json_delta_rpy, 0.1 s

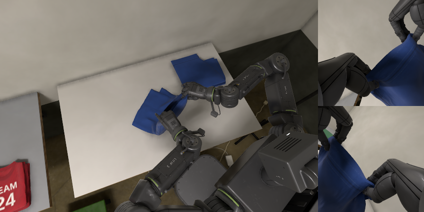R 480 -40 316, 45 22 -87, 78 38 50, 1, tips 13 26 103, 18 40 105, 3 39 106, -11 38 102, -23 70 92. L 460 86 317, 49 -9 -87, -85 15 -50, 0, tips 14 -27 103, 18 -39 104, 3 -38 105, -10 -38 102, -24 -73 93. Base. Camera 276 303 1080, 29 -27 -92, -67 -74 1

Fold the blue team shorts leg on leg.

{"right": {"position": {"x": -0.1, "y": 0.0, "z": 3.5}, "grip": 0.00}, "left": {"position": {"x": -0.8, "y": -0.1, "z": 4.2}}}
